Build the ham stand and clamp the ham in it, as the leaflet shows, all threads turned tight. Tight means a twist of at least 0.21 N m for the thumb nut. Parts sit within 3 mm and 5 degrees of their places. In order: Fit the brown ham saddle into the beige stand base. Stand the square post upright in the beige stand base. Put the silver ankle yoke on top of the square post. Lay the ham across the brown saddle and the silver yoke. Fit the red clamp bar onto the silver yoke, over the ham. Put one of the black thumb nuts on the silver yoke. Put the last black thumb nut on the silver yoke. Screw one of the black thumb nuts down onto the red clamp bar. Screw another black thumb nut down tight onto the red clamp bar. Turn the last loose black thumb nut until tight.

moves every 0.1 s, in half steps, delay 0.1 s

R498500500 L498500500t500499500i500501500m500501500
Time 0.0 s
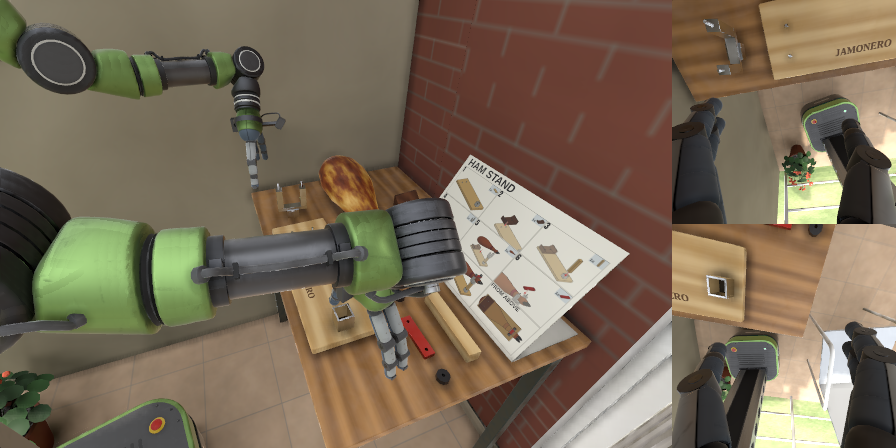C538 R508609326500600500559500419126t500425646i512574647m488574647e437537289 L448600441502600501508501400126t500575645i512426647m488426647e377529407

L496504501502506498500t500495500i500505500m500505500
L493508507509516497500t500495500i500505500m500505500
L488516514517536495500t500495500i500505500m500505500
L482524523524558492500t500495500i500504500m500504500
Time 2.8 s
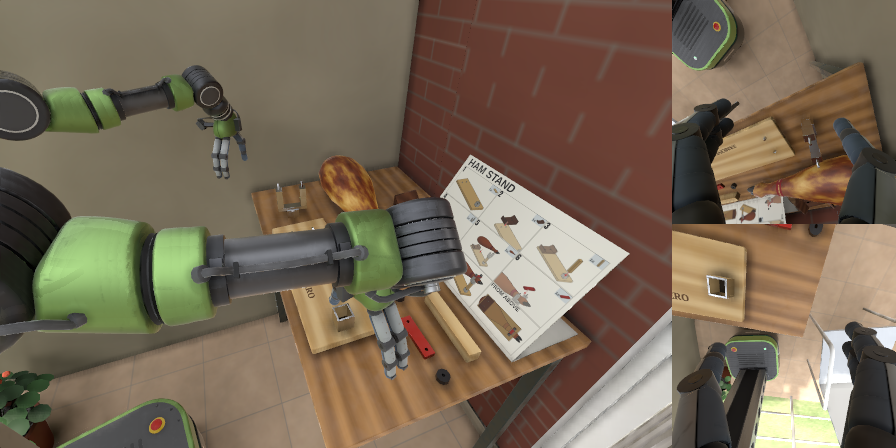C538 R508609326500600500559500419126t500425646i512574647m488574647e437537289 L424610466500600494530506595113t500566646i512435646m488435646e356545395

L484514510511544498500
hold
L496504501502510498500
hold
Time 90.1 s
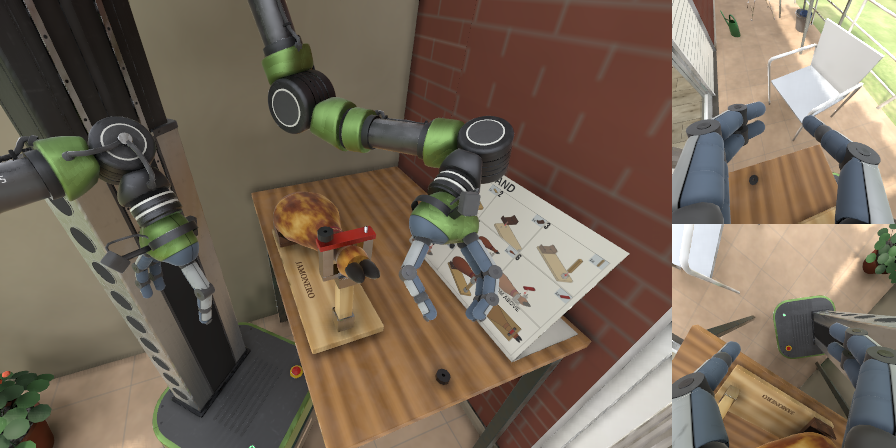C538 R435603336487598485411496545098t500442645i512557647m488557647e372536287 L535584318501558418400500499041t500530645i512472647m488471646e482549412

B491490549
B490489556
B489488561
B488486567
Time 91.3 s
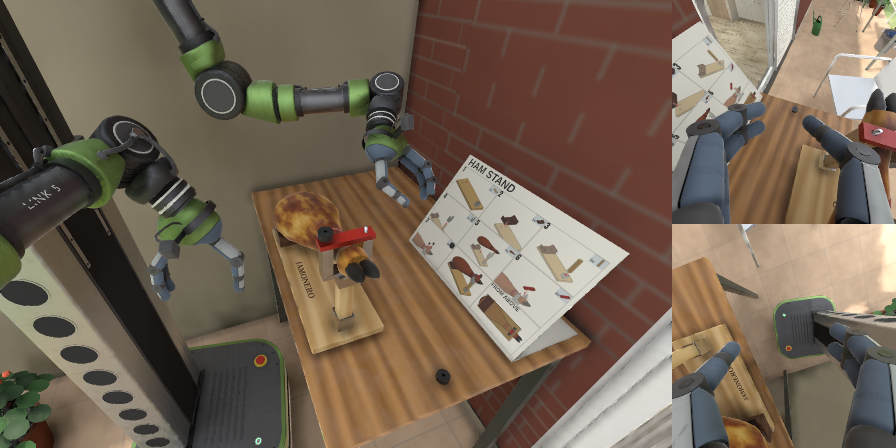C538 R443603344498598480401496486098t500442645i512557647m488557647e418536267 L535584387548558434419500441041t500530645i512472647m488471646e439549432

B485482586
B485483584
B486483582
B486484579
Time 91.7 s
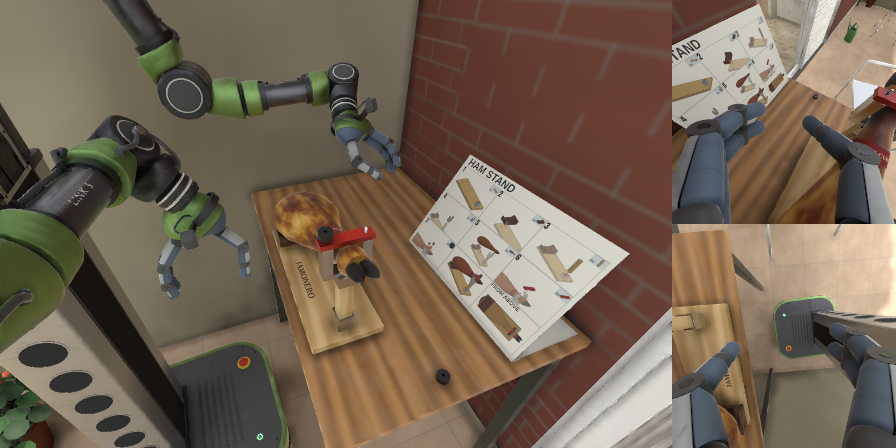C538 R444603348503598481408496462098t500442645i512557647m488557647e439536268 L523584412563558448436500423041t500530645i512472647m488471646e419549433

B486484575
B487485570
B488486566
B489488561
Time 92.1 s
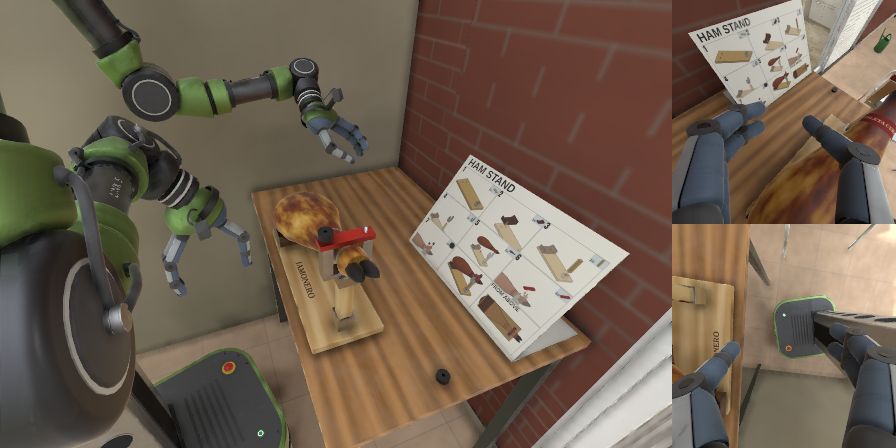C538 R445603352507598482418496443098t500442645i512557647m488557647e457536273 L508584432573558462454500411041t500530645i512472647m488471646e401549429

B490489555
B491490549
B492491542
B493493534
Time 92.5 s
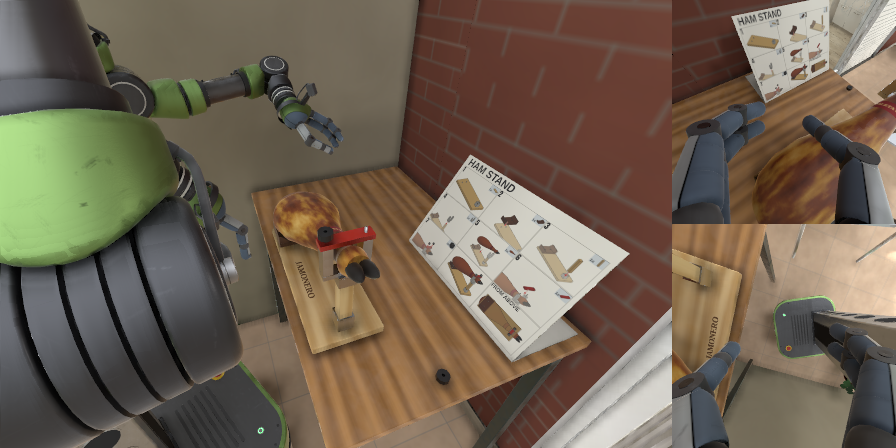C538 R445603355510598483428496431098t500442645i512557647m488557647e470536279 L495584444578558474469500405041t500530645i512472647m488471646e389549424

B495495527
B497497519
B498498512
hold
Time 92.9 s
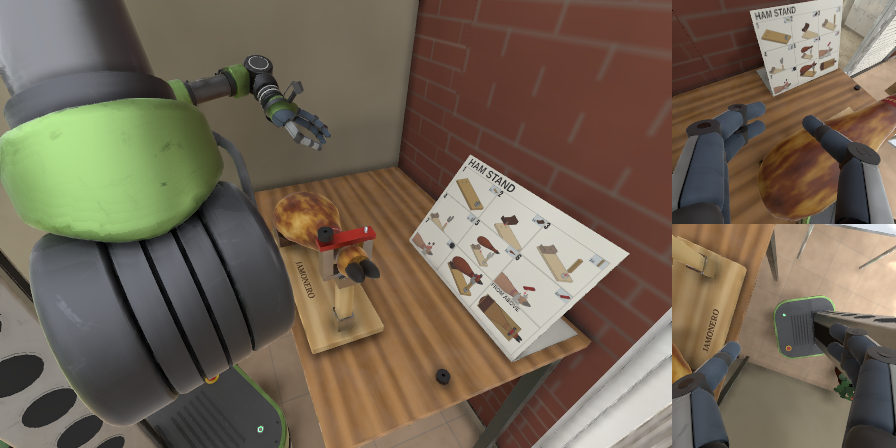C538 R444603356511598484433496426098t500442645i512557647m488557647e476536283 L488584448579558480475500403041t500530645i512472647m488471646e383549421

hold
hold
R512490498501504496500t500507501i500495500m500495500
R529474499504512490500t500513501i500489500m500489500
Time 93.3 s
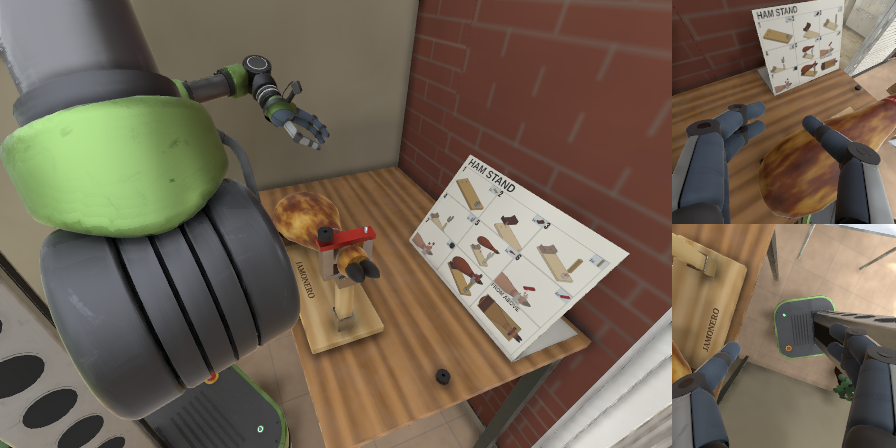C538 R445603356511598484433496425098t500442645i512557647m488557647e477536283 L487584448579558480476500403041t500530645i512472647m488471646e382549420

R559448499506524479500t500513500i500489500m500489500
R587426498511538469500t500511500i500489500m500488500
R614410498516556462500t500511500i500489500m500488500
R628404497521570459500t500512500i500488500m500488500
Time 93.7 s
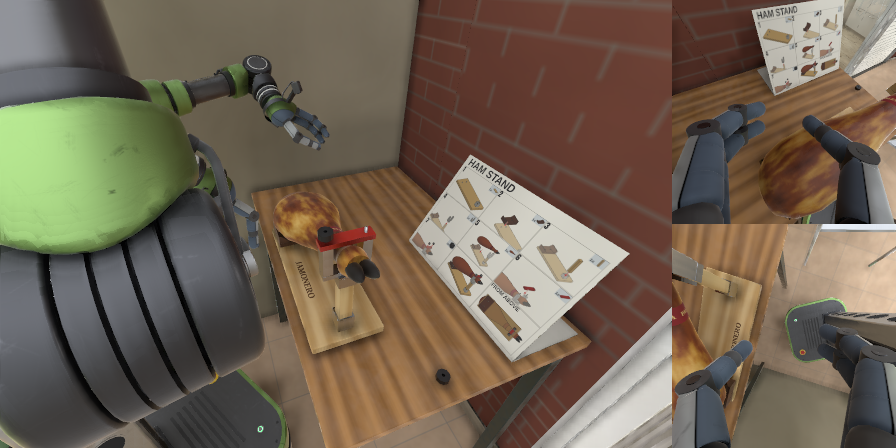C538 R454595356520597485424506435070t500457646i512544647m488543647e473535279 L487584449579558480476500403041t500530645i512472647m488471646e382549420

R632408495529584458500t500511500i500488500m500488500
R631414493537592461500t500505500i500495500m500495500
R625426492547596463500t500503500i500495500m500495500
R617436491554596466500t500504499i500497499
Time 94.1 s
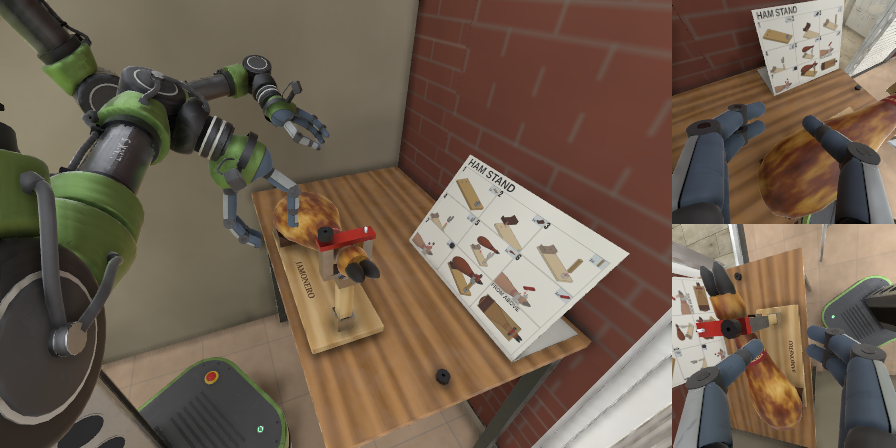C538 R475580355534593488408530477048t500468646i512533647m488532647e452536272 L487584448579558480476500403041t500530645i512472647m488471646e382549420

R609444491560594467500t500509498i500494499m500494499
R601452492566592470500t500501500i500498500m500499500
R594458493572590471500t500498501
R588464492574588469500t500496501
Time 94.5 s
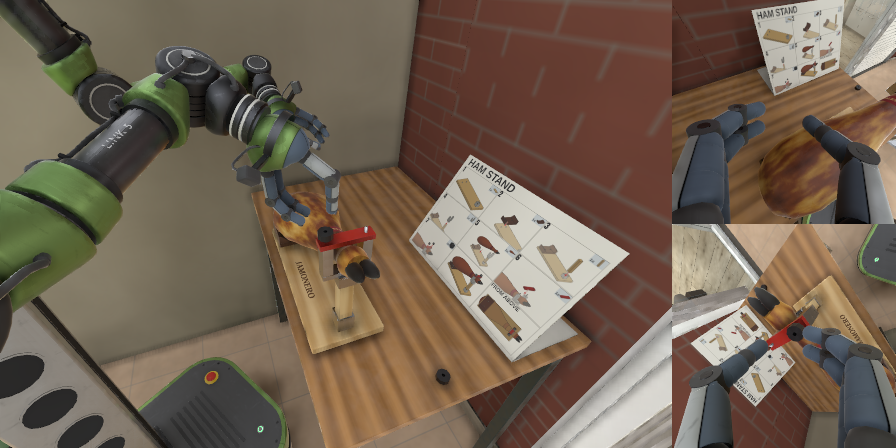C538 R492571354545589497417543536039t500473645i512529646m488528647e431539278 L487584448579558480476500403041t500530645i512472647m488471646e382549420

R584470491578584470500
R582474491578582470500
R579478490580578470500
R579480490582578469500
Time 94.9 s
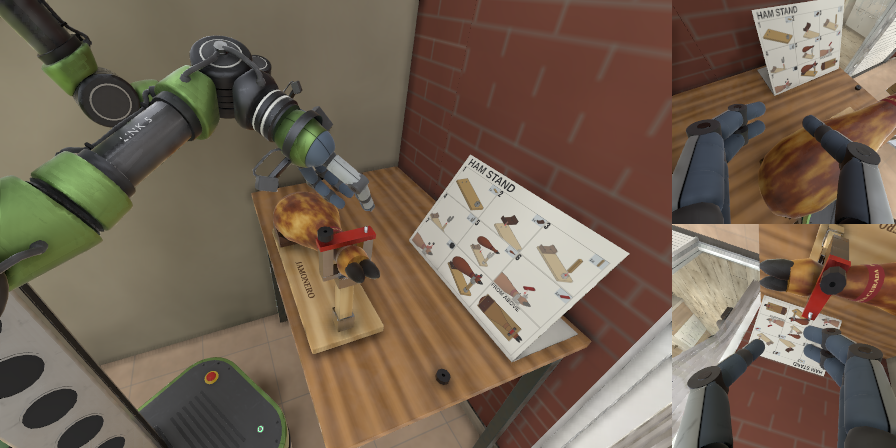C538 R506566353560579509451528583043t500470646i512529647m488529647e420543289 L487584449579558480476500403041t500530645i512472647m488471646e382549420

R577484490582576467500
R579488490585574465500
R579492490585572465500
R581496491585572465500
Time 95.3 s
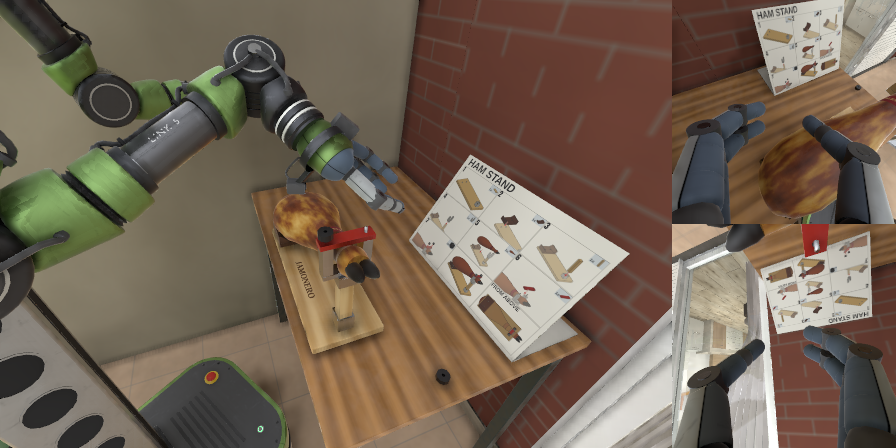C538 R519563352578561512492491599043t500470646i512529647m488529647e417547300 L487584449579558480476500403041t500530645i512472647m488471646e382549420

R582500491585572465500
R584504491585572465500
R587512490585572465500
R587520488585574465500
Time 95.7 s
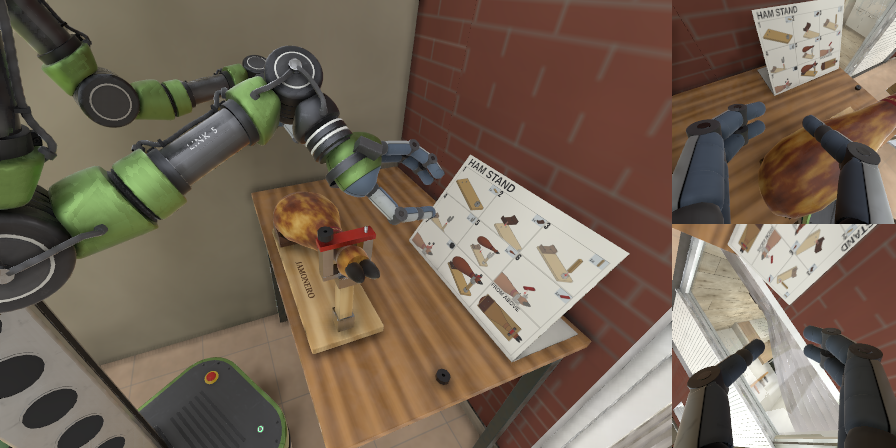C538 R533562350591540502522446581043t500470646i512529647m488529647e420550309 L487584449579558480476500403041t500530645i512472647m488471646e382549420

R589530486584576467500
R589540486586576469500
R588552484585576473500
R584564483585578477500
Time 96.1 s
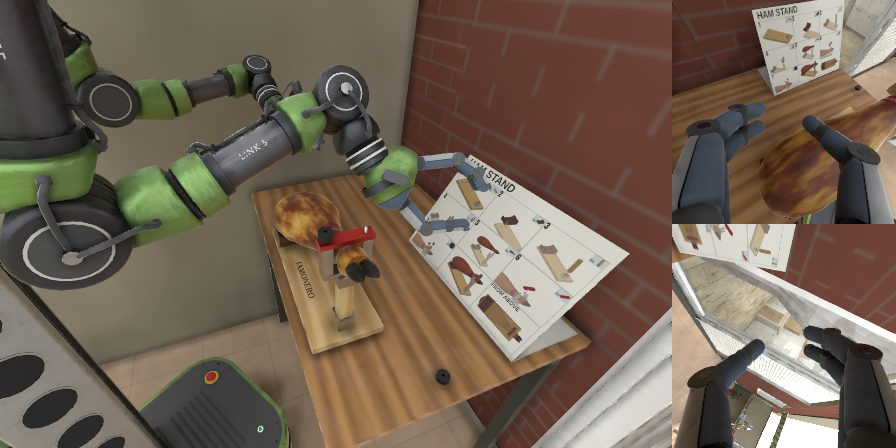C538 R547567348594527478533413536043t500470646i512529647m488529647e428553319 L487584449579558480476500403041t500530645i512472647m488471646e382549420

R574578482582580483500
R566590480581582487500
R554600478580584493500
R544606479580586497500
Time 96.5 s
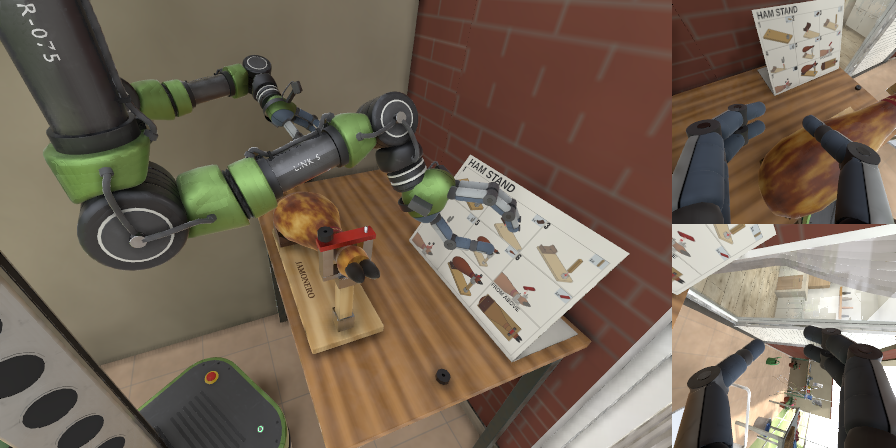C538 R559579345582533452527406481043t500470646i512529647m488529647e441555328 L487584449579558480476500403041t500530645i512472647m488471646e382549420

R530610479579586501500
R520614479578588505500
R510618477576588506500
R502620478575588510500
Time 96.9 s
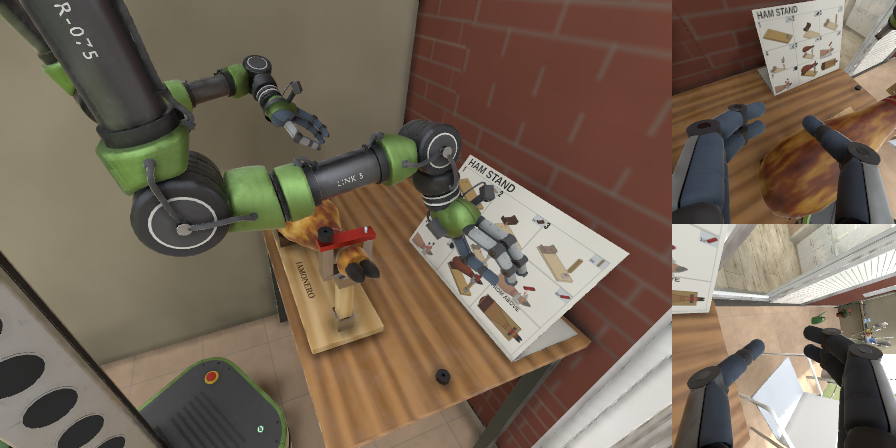C538 R564597341555556438505424435043t500470646i512529647m488529647e452555333 L488584449579558480476500403041t500530645i512472647m488471646e382549420

R492624476577588513500
R483628477579584515500
R474636473582578519500
R466642472584568522500
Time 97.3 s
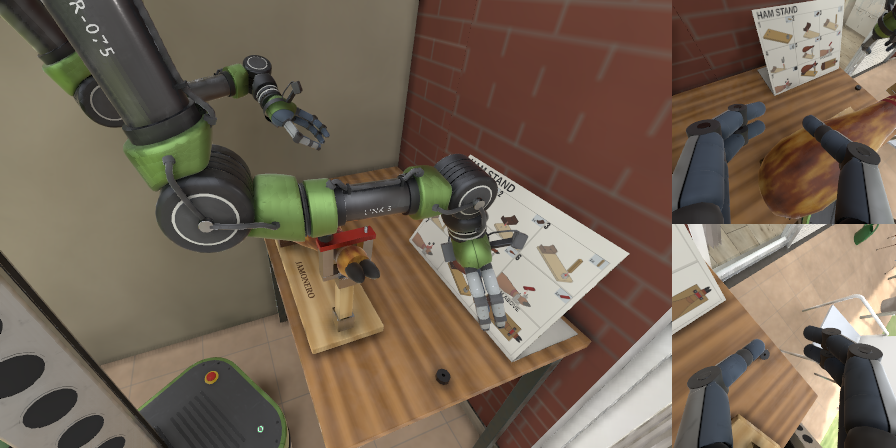C538 R562617338522583449472455415043t500470646i512529647m488529647e460553333 L488584449579558480476500403041t500530645i512472647m488471646e382549420

R458646471581548523500
R454640474574530520500
R459616479559512514500
R468586487541502507500
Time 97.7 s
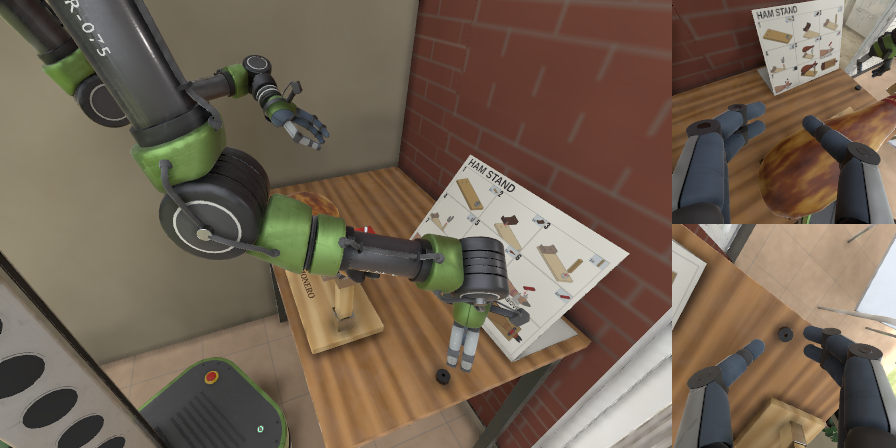C538 R555641334502599486453488413043t500470646i512529647m488529647e465552329 L487584448579558480476500403041t500530645i512472647m488471646e382549420

R481548493524498502500
R488524496
hold
hold
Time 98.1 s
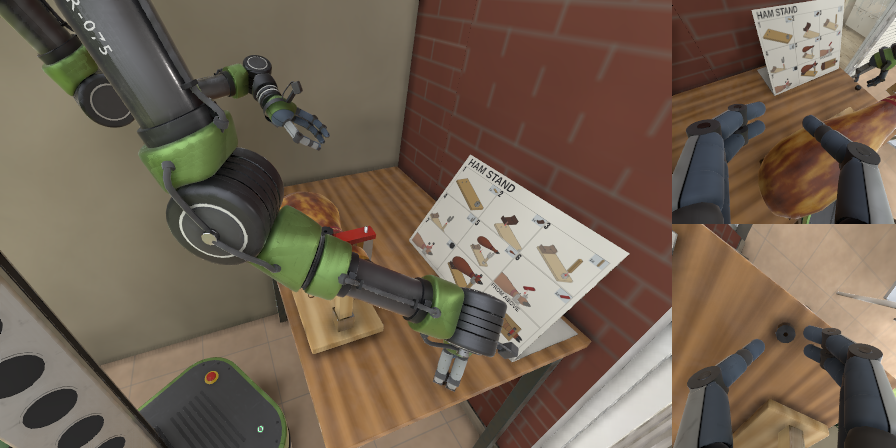C538 R552649333500600500453500412043t500470646i512529647m488529647e469551326 L488584449579558480476500403041t500530645i512472647m488471646e382549420

hold
hold
R498512500
R496524499t500505500i500496500m500495500
R496540499t500512500i500488500m500488500
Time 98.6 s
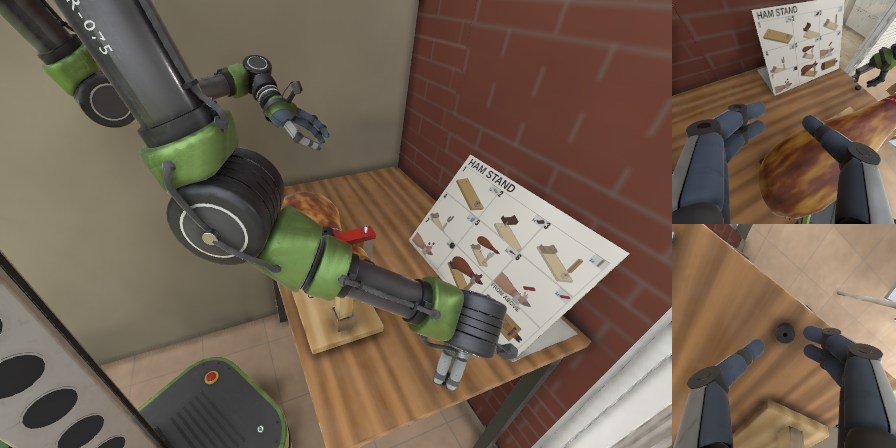C538 R552650333500600500453500412043t500470646i512529647m488529647e469551326 L488584449579558480476500403041t500530645i512472647m488471646e382549420

R496550499502498500500t500508498i500494499m500494499
R498546500t500502500i500498500m500497500
R498536500t500502499i500498499m500498499
R498520500500500500500t500514496i500489497m500489497
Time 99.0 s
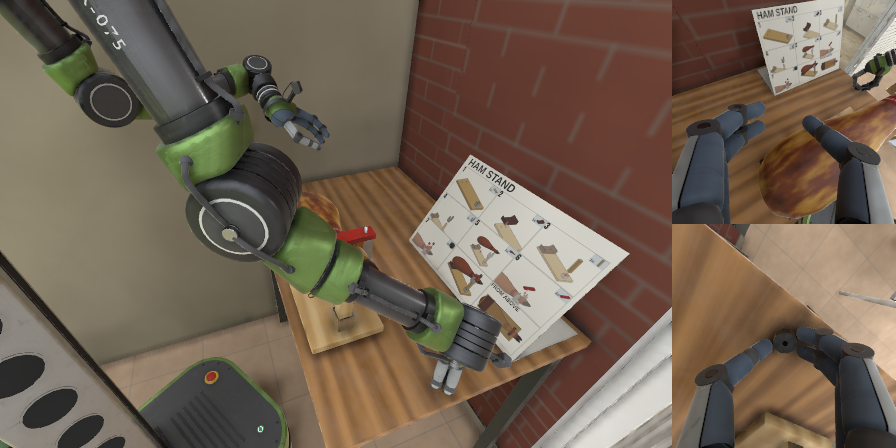C538 R552657333500600500454500411027t500478645i512522646m488522646e474550325 L488584449579558480476500403041t500530645i512472647m488471646e382549420

Rt500502500i500497500m500497500
Rt500500501m500499500
Rt500510496i500492498m500491497
Rt500522489i500483493m500482493
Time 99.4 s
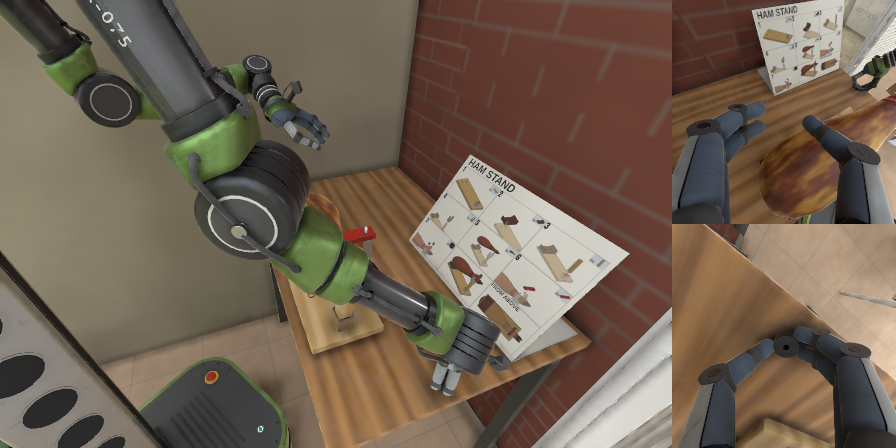C538 R552658334500600500453500412021t500481645i512519646m488519646e477549325 L487584449579558480476500403041t500530645i512472647m488471646e382549420

R500500500t500522489i500483493
R500490500t500519492i500484494m500483494
R498476500498496498500t500517493
R493446503495486495500
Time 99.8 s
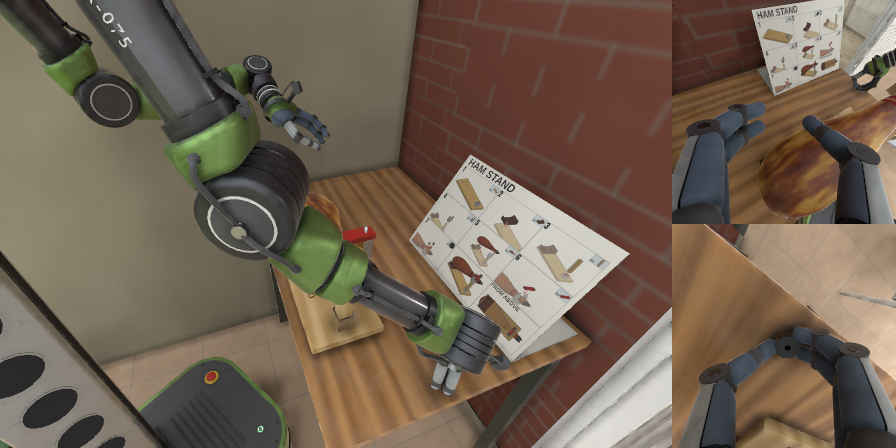C538 R552658334500600500453500411016t500484643i512518645m488518646e477549325 L488584449579558480476500403041t500530645i512472647m488471646e382549420

R489420506491472492500
R484398510486454486500t500517493i500485495m500484494
R482388513481436481500t500516493i500486495m500485494
R483392516478424476500t500516494
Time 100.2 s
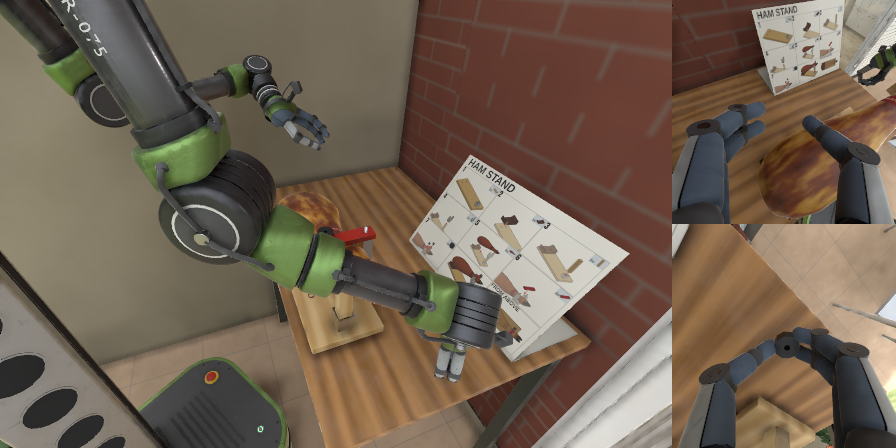C538 R551645335505600496468498405016t500484643i512517646m488517646e466552327 L488584449579558480476500403041t500530645i512472647m488471646e382549420

R487400516476416474500t500515494m500485495
R489412516478412472500
R491418517479410470500i500487495m500486495
R493424517481412469500t500514494
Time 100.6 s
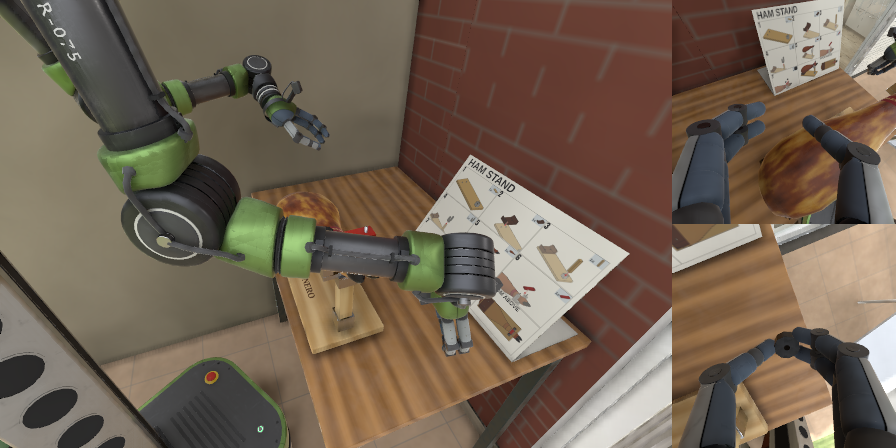C538 R550629337524597489512486402016t500484643i512517646m488517646e455554328 L487584449579558480476500403041t500530645i512472647m488471646e382549420

R495428517481412467500t500514495i500488496m500487495
R497432518481414467500
R497436516479414464500
R499438516477414464500t500513495
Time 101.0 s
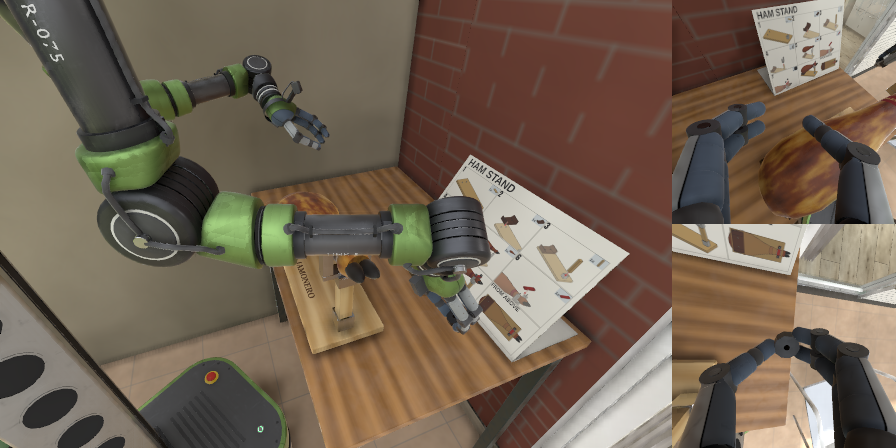C538 R550618340545589496552470420017t500484644i512517646m488517646e449555329 L487584449579558480476500403041t500530645i512472647m488471646e382549420

R499440516477414464500i500489496m500488496
R499442516475414466500t500512495
R499444516473414465500t500512496i500490496m500489496
R499446516473414467500
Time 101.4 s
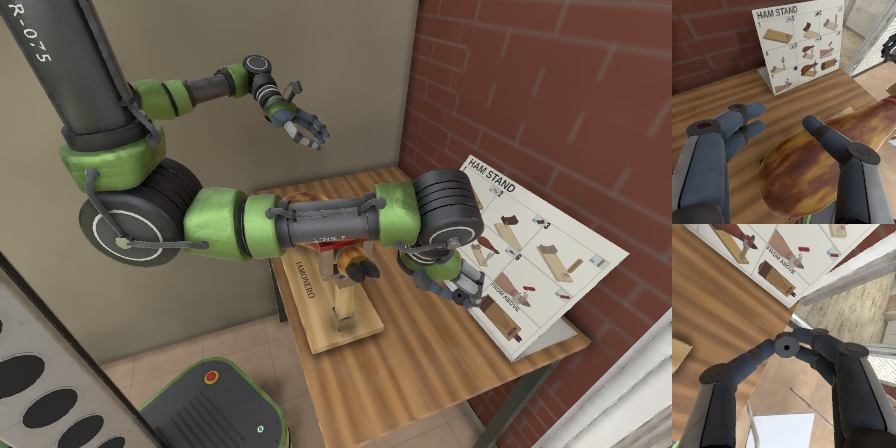C538 R550608343560579510574449455017t500484644i512517646m488517646e444555329 L487584449579558480476500403041t500530645i512472647m488471646e382549420

R499448516471414469500t500511496
R499450516471414469500i500491497
R499452516470414471500m500490496
R499452516468414473500
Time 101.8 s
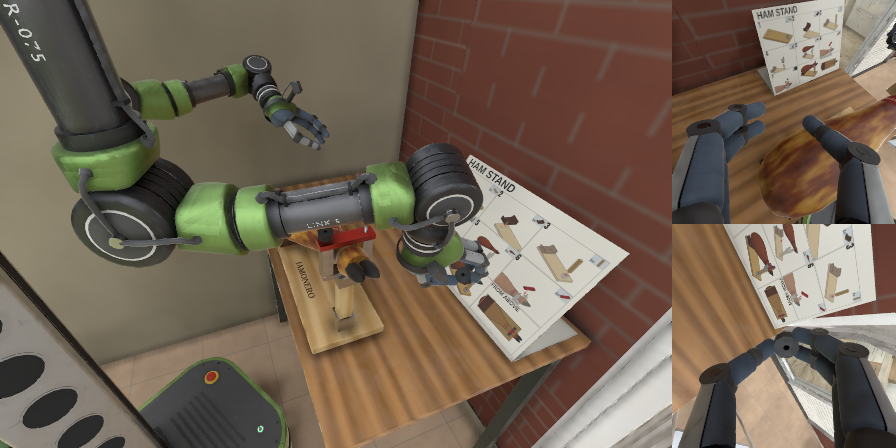C538 R551599346565571527574433501017t500483644i512517646m488517646e442555329 L487584449579558480476500403041t500530645i512472647m488471646e382549420

R497454516468414474500
R497454518465414476500
R495456517465412478500
R495456519463412480500
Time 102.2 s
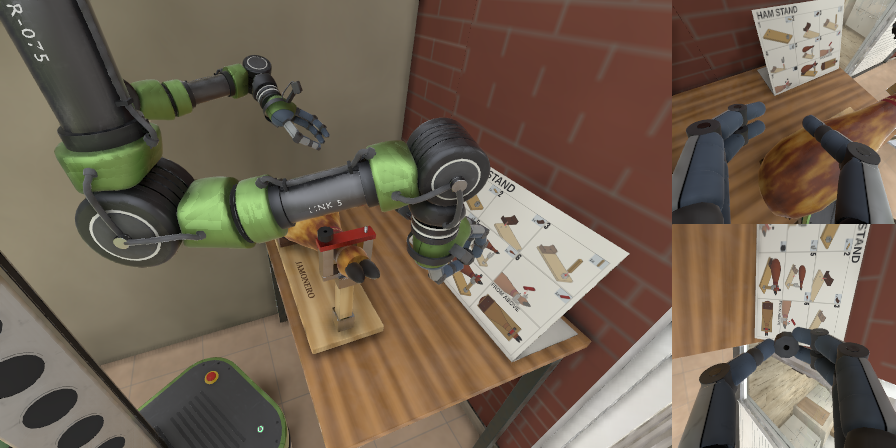C538 R550591349557569544553428544017t500483644i512517646m488517646e443555329 L487584449579558480476500403041t500530645i512472647m488471646e382549420

R493458519463412480500
R491458519462414482500
R489460518462414484500
R485462520462414486500
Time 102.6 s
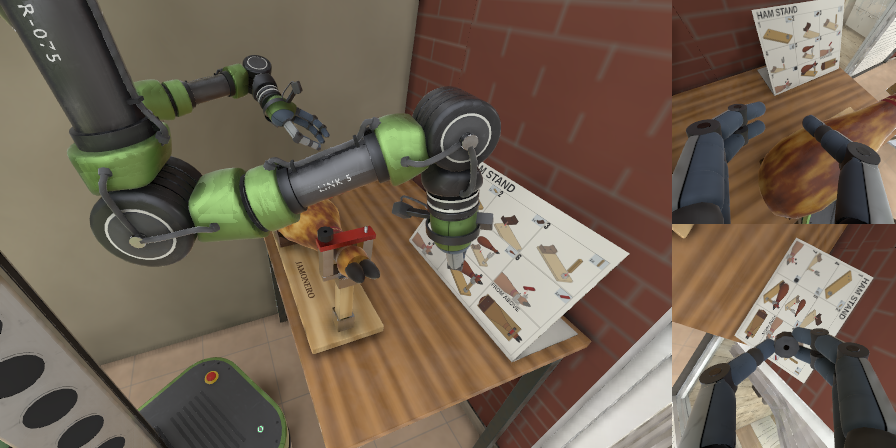C538 R549584353541574553517437576017t500483644i512517646m488517646e446555329 L487584449579558480476500403041t500530645i512472647m488471646e382549420

R483462519462414486500
R478464521462412486500
R472466520462412486500
R466470521461412488500
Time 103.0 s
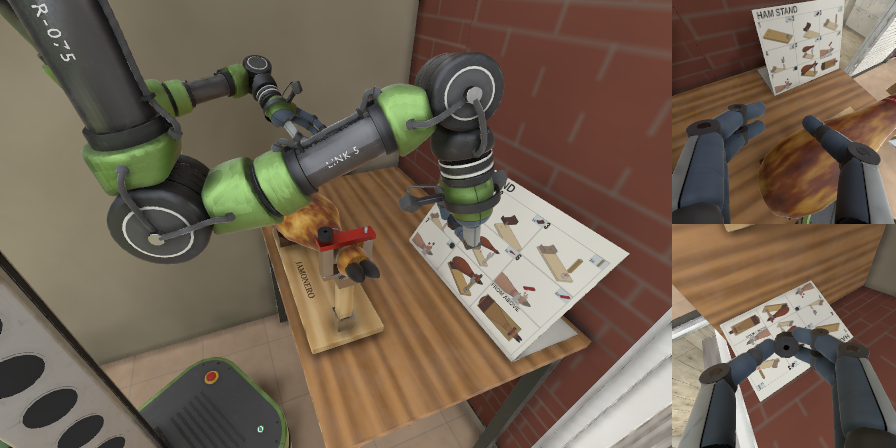C538 R546579356522583551473454585017t500483644i512517646m488517646e450555330 L488584449579558480476500403041t500530645i512472647m488471646e382549420

R462474520461414488500
R458478520462414486500
R452480521462414486500
R446486518464412486500
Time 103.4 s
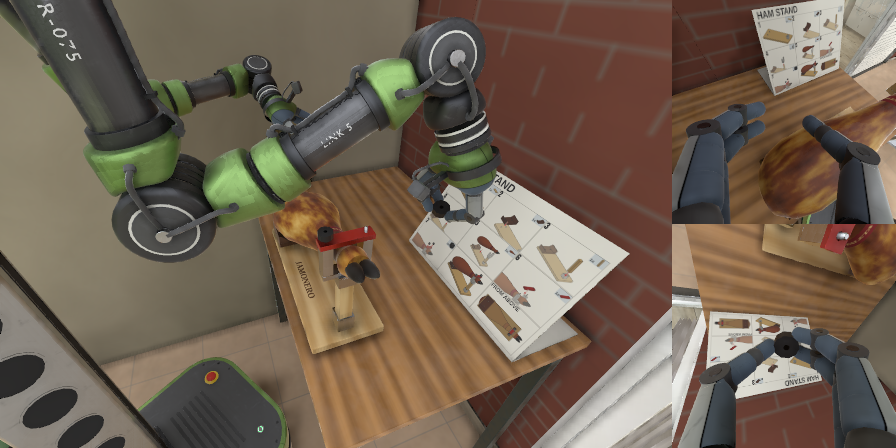C538 R540575359506592539433475570017t500483644i512517646m488517646e450555331 L488584449579558480476500403041t500530645i512472647m488471646e382549420

R441490517464412486500
R435494516468410487500
R427500514470410485500
R419508511474410486500
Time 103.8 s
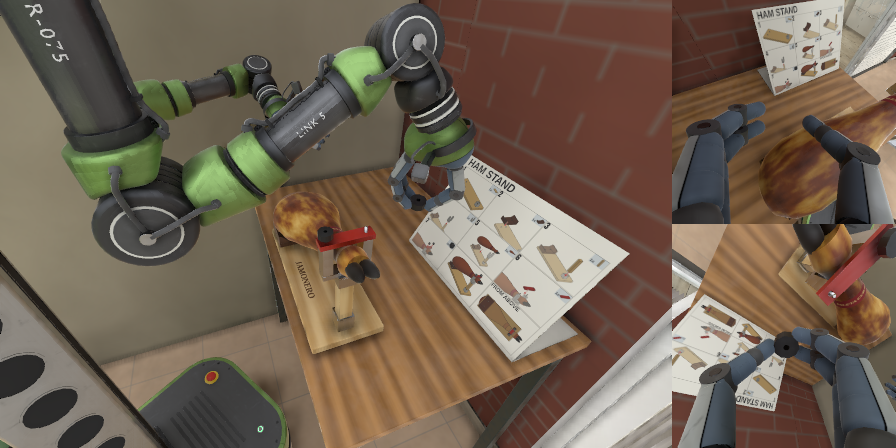C538 R531573362498598521406491534017t500483644i512517646m488517646e444555329 L487584449579558480476500403041t500530645i512472647m488471646e382549420

R412518508478410486500
R414528506482420489500
R424538504485432492500
R443540501491452494500
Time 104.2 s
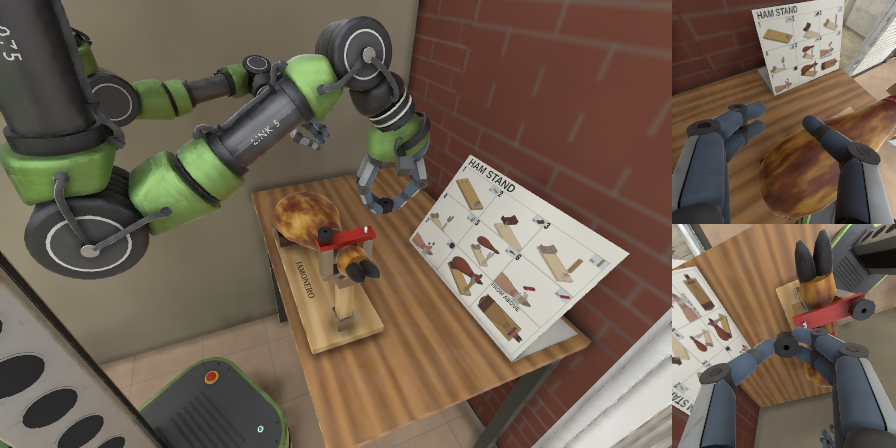C538 R518576364498600507401499488017t500483644i512517646m488517646e432554324 L487584449579558480476500403041t500530645i512472647m488471646e382549420

R464536500494470497500
R480524501
hold
R496506499
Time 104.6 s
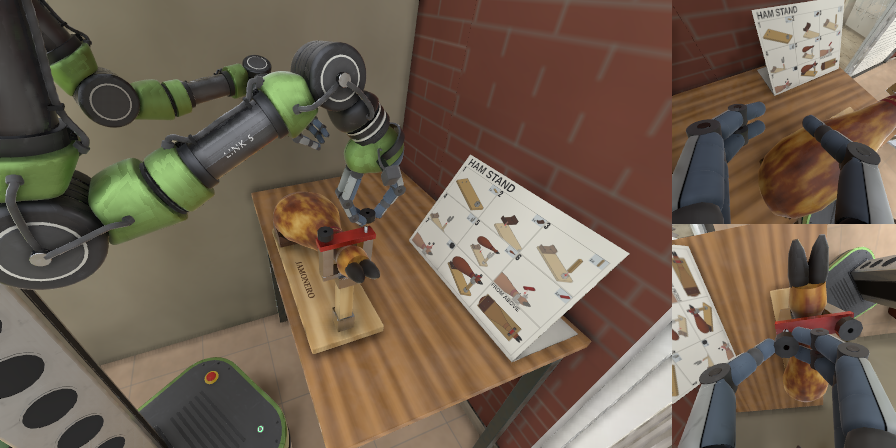C538 R512581364499600503404500471017t500483644i512517646m488517646e424552319 L487584449579558480476500403041t500530645i512472647m488471646e382549420

hold
hold
R498506498
R500510498500500502500
R500514498
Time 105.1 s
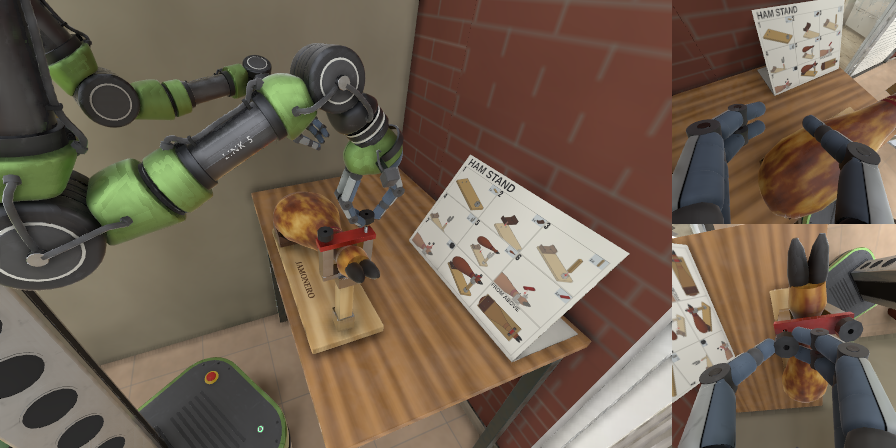C538 R512581364499600503404500470017t500483644i512517646m488517646e423552318 L487584449579558480476500403041t500530645i512472647m488471646e382549420

R502518500
R500520500
R500522500
R498518500
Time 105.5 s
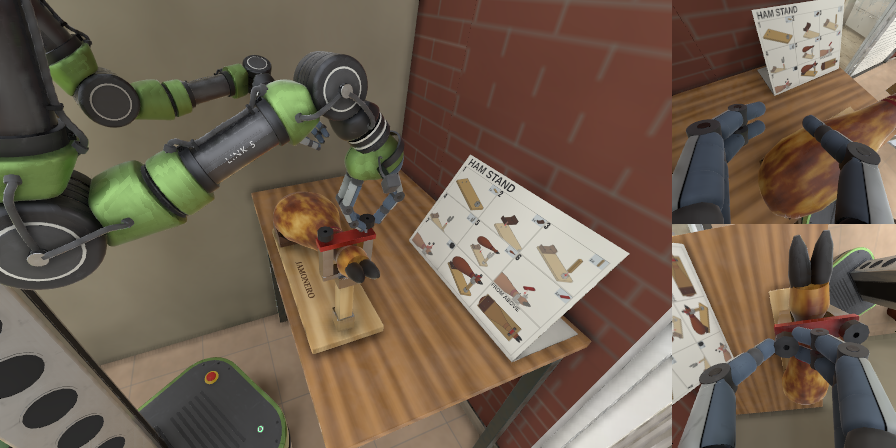C538 R512584364498600503404499470017t500483644i512517646m488517646e423552318 L487584449579558480476500403041t500530645i512472647m488471646e382549420

R498514498500502500500
R498510498500512500500
R498506498500526502500
R498506498500556502500
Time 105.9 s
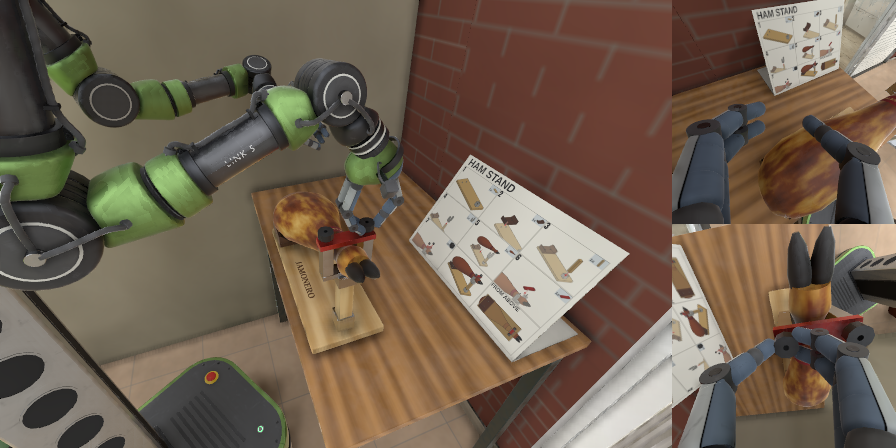C538 R512586364498600503404499473017t500483644i512517646m488517645e423552318 L487584449579558480476500403041t500530645i512472647m488471646e382549420

R498506498499586504500
R499506496499608504500t500512495i500490496m500489496
R499504496500620502500
R499504496498624502500
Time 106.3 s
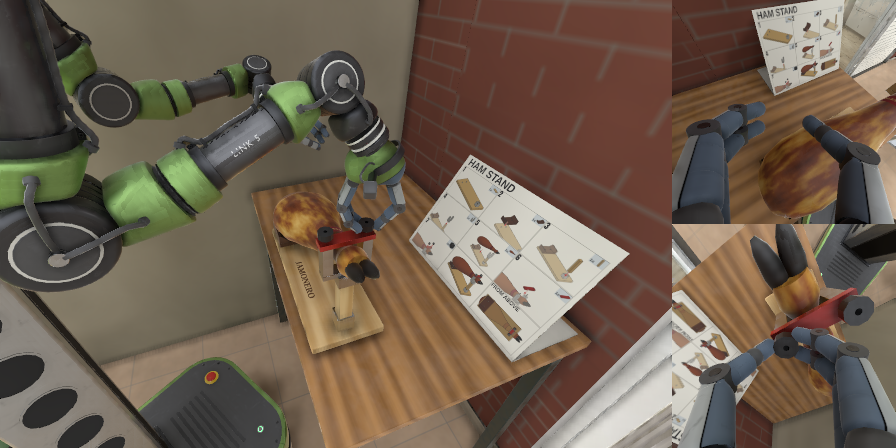C538 R512586364497600504401497517017t500483644i512517645m488517645e426553318 L487584449579558480476500403041t500530645i512472647m488471646e382549420

R498504498498620502500t500515494i500489496m500488496
R498504498498598502500t500516494i500488496m500487496
R498504498498572502500
R498504498498542502500
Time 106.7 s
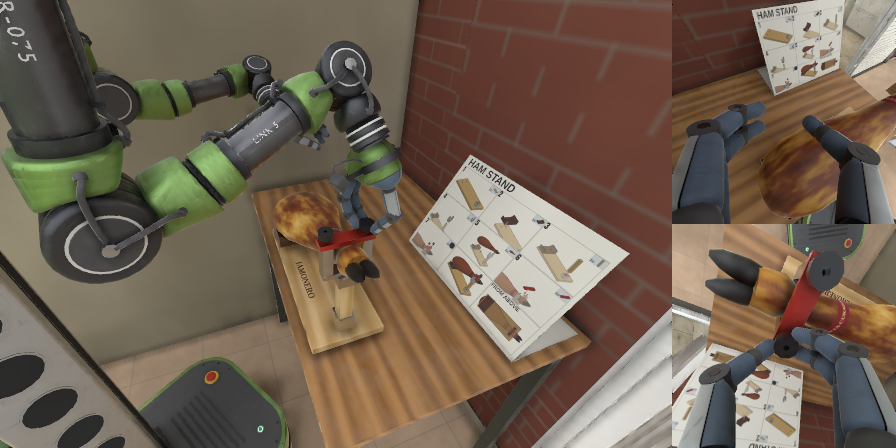C538 R512586363499600504428496569016t500483644i512517645m488517645e434554322 L487584449579558480476500403041t500530645i512472647m488471646e382549420

hold
hold
Rt500514495
hold
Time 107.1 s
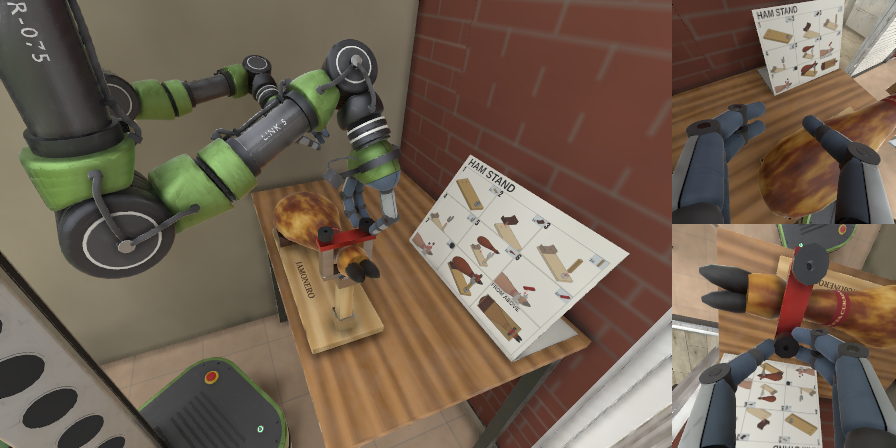C538 R512586363499600504438496578017t500484644i512517645m488517646e437555324 L487584449579558480476500403041t500530645i512472647m488471646e382549420

hold
Rt500507497i500494498m500494498
Rt500501500i500500501m500500501
Rt500499500i500501500m500502500
R498502498t500498500i500503500m500503500
R498494498t500496500i500504500m500503500
R496482499498498498500t500491500i500509500m500508500
R487460508495488491500t500491501i500509501m500510501
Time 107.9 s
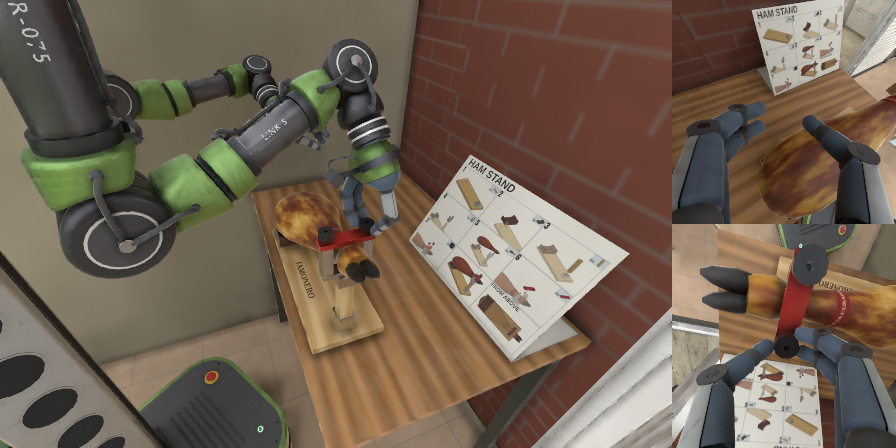C538 R512585363498600504438496578025t500479644i512521646m488521646e437555324 L487584449579558480476500403041t500530645i512472647m488471646e382549420

R474448520491474482500t500495501i500504501m500505501 L501500496
R451454539482454471500t500490501i500509501m500509501 L510496485504502499500
R431472554474436459500t500483500i500516500m500516500 L525492472513508496500
R412502565469424452500t500476500i500523500m500523500 L547484445530518493500
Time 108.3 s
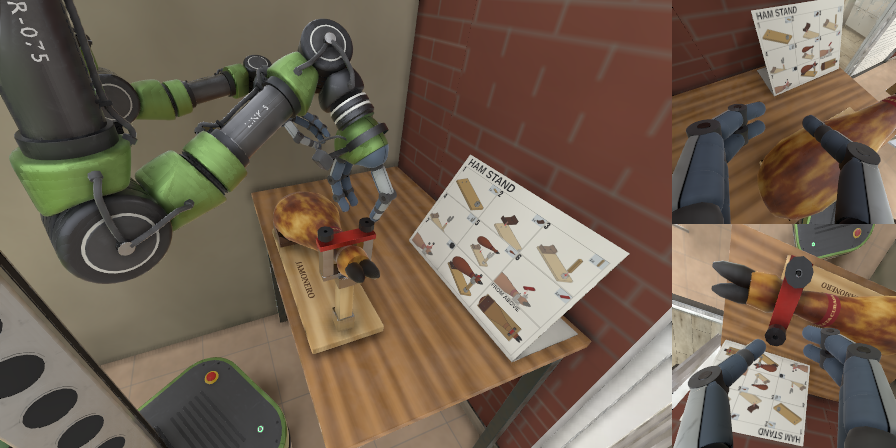C538 R508578367509600498427508568045t500468646i512531647m488531647e436555322 L488584448579558480475501403041t500530645i512472647m488471646e382549420

R406530570468416448500t500473500i500527500m500526500 L567480422546530489500
R405556572466412446500t500476500i500524500m500524500 L579478403563544488500
R408574570466410446500i500516499m500516499 L580480395575556486500
R412588565466410446500 L574482396583564485500
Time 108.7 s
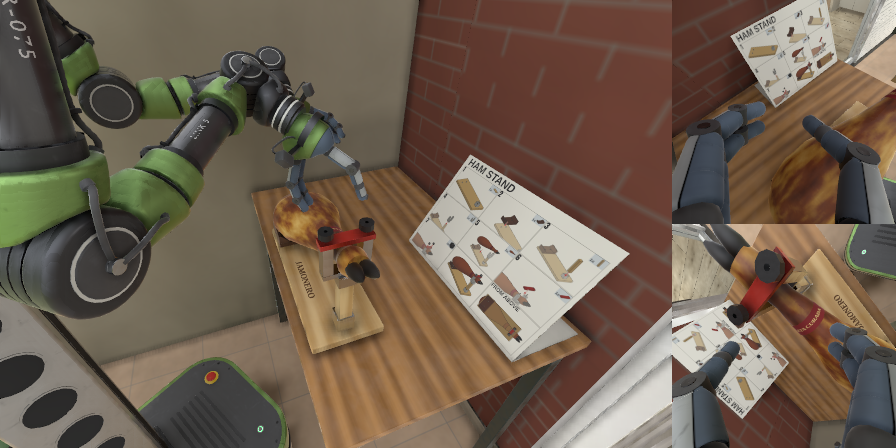C538 R495582378539591489412540526106t500438646i512561647m488561648e436552307 L498581436579558482460526412041t500530645i512472647m488471646e386548417

R417596561468412446500 L563486401585570486500
R425600553468414448500 L552486405585574487500
R434598546469420452500 L544488406584578491500
R448584532476434462500 L539488407582580493500
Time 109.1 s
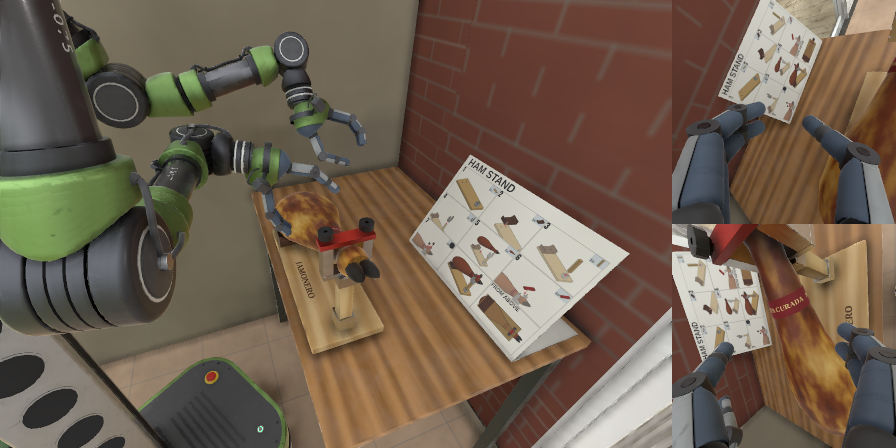C538 R483596388567574499428565476115t500434646i512565647m488565647e447551301 L508578420577560479438563453041t500530645i512472647m488471646e395546413

R464566523482452473500 L535488406582580497500
R480542511490470484500 L530490404581582501500
L527490399580582507500
R496510501 L522490392579580513500
